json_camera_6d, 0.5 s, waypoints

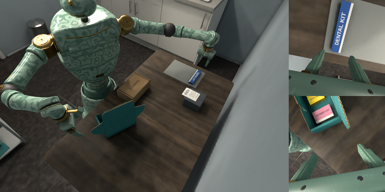R -326 145 834, 18 50 85, 35 77 -53, 96. L 429 -247 1259, -4 62 78, -82 -46 33, 58. Base. Camera 945, 4 -61 -79
{"right": {"position": [-0.326, 0.145, 0.834], "rotation": [0.917, -0.399, 0.034, 0.355, 0.771, -0.529], "gripper": 0.096}, "left": {"position": [0.429, -0.247, 1.259], "rotation": [-0.569, 0.628, -0.530, -0.821, -0.464, 0.332], "gripper": 0.058}, "base": [0.000, 0.000, 0.000]}

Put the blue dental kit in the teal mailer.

{"right": {"position": [-0.326, 0.145, 0.834], "rotation": [0.917, -0.399, 0.034, 0.355, 0.771, -0.529], "gripper": 0.096}, "left": {"position": [0.395, -0.171, 1.290], "rotation": [-0.569, 0.631, -0.527, -0.822, -0.464, 0.331], "gripper": 0.048}, "base": [0.000, 0.000, 0.000]}
